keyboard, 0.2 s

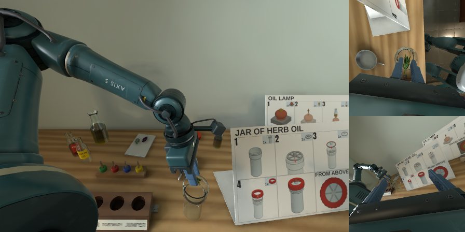R 503 191 -39, -39 7 92, 86 39 34, 110. L 53 316 227, 30 95 -10, -30 -1 -95, 21. Base. Head 30 30. Camera 500, 0 50 87, 100 0 0

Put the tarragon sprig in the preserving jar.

L> d8 f18 s1 x3
